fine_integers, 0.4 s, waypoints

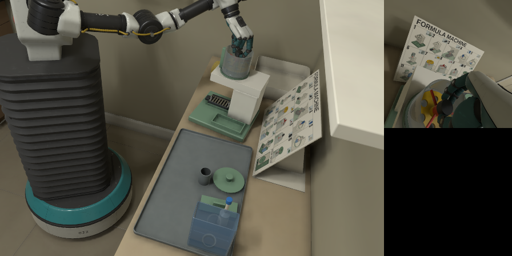R 689 -194 1059, 0 0 -100, 51 -86 1, 23, tips 15 27 124, 24 65 125, 6 65 125, -10 42 57, -22 41 51. Base. Camera 158 -1181 1633, 27 69 -67, 96 -27 11
68950,-19413,105945,30267,8229,18,2328,1456,2692,12431,2358,6526,12513,633,6514,12541,-968,4155,5654,-2157,4084,5125,0,0,0

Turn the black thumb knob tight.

69015,-19400,105963,28386,13396,-68,3307,1425,2164,12445,2380,7051,12490,634,6892,12548,-968,4100,5761,-2107,4052,5147,-17,0,0
